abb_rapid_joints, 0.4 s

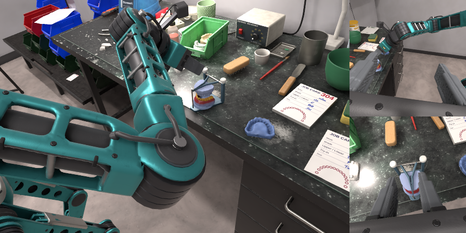R joints 51 41 -60 113 23 -85 -114, 541 -183 146, 70 -9 -71, -13 -99 0, 35. L joints 25 28 10 136 -76 88 -25, 328 116 365, 16 -96 -25, -98 -12 -14, 94. Torso joints 178. Camera 135 -576 501, 47 57 -68, 70 -70 -10
T_ROB_R: MoveAbsJ [50.8,40.6,-60.3,113.0,22.7,-84.7,-113.6], vmax, fine, tool0;
T_ROB_R: g_MoveTo 35.3;
T_ROB_L: MoveAbsJ [24.8,27.9,10.5,135.7,-76.5,87.9,-25.2], vmax, fine, tool0;
T_ROB_L: g_MoveTo 94.0;
Set_torso [177.7];

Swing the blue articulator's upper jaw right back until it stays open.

T_ROB_R: MoveAbsJ [46.6,40.0,-62.8,108.7,19.8,-79.3,-112.2], vmax, fine, tool0;
T_ROB_R: g_MoveTo 29.3;
